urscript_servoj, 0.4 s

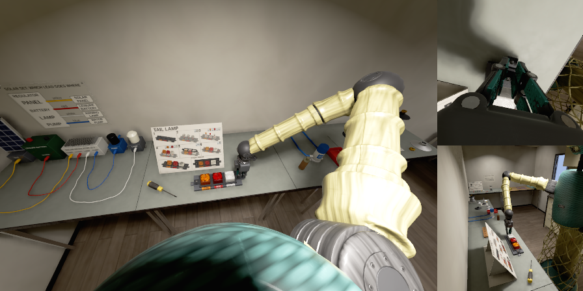R joints 114 58 28 126 -106 -50 -8, 528 -340 44, 1 -1 -100, -96 27 -1, 16. Torso joints 807. Base. Head -22 46. Camera 125 -31 807, 64 -26 -72, -37 -93 0
servoj([1.9912, 1.0091, 0.4885, 2.1926, -1.8508, -0.8643, -0.1316])
rq_move(218)
set_torso([0.807])
set_base([0.000, 0.000, 0.0000])
set_head([-0.3834, 0.8040])

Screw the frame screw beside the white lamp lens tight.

servoj([2.0397, 0.9224, 0.4100, 2.1660, -1.8017, -0.7817, -0.9529])
set_base([0.000, 0.000, -0.0003])
set_head([-0.3824, 0.8040])
